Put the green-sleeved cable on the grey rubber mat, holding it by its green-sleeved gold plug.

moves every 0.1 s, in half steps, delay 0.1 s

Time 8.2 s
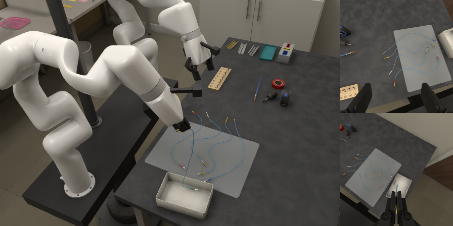C542 R499650410547588505511500401003e377622450 L523685511530589467435493424089e434628609

R518392514500500498500
R524404521
R529424528
R538444536501500498500
R545468543
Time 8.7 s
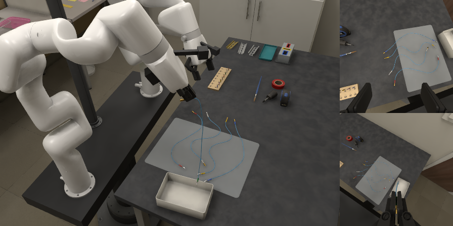C542 R506625415548588505510500401003e386620442 L523685511530589467435493424089e434628609

R551488547
R557510556499500496500
R562526561
R569540565501500494500
R574554568501500494500
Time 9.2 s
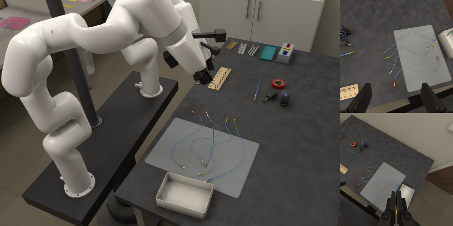C542 R518626428549587505510500401003e394619438 L523685511530589467435493424089e434628609

R575562570501500494500
R573562573500500492500
R573564573500500492500
R570566569
R561562565501500494500
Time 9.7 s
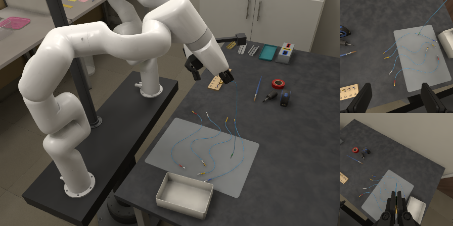C542 R539643447554584506510500401003e403620434 L523685511530589467435493424089e434628609

R552556561501500494500
R540550556
R528546549499500496500
R511538538
R498532533
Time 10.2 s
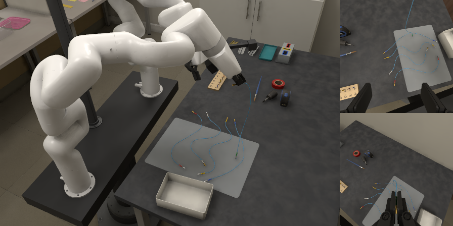C542 R548654459556583506510500401003e411622432 L523685511530589467435493424089e434628609

R486532526
R474536519
R460544514500500502500
R446556507499500504500
R436572501499500506500
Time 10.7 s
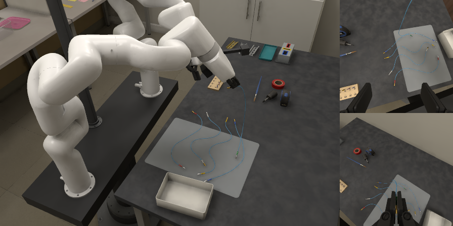C542 R540666465555583506510500401003e404620436 L523685511530589467435493424089e434628609

R429580497499500504500
R426588493499502506500
R425590496499500506500
R423590498500500508500
R425590496498500509500e453504526
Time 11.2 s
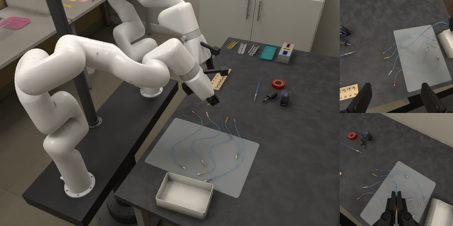C542 R523685465551586505510500401003e389620443 L523685511530589467435493424089e434628609

R427588495498500509500
R425588498498500509500
R425586496499502506500
R425588498499502506500
R425590496
